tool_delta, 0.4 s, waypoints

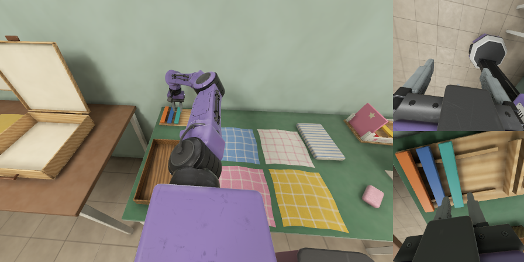R -120 595 726, 0 100 -1, 100 0 -6, 34. L -253 336 -533, 0 100 0, 7 0 100, 94. Base. Head -86 48. Camera 688, 0 74 67, 100 0 0

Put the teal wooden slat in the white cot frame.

R505492565501501501500 L500500500 B500500500
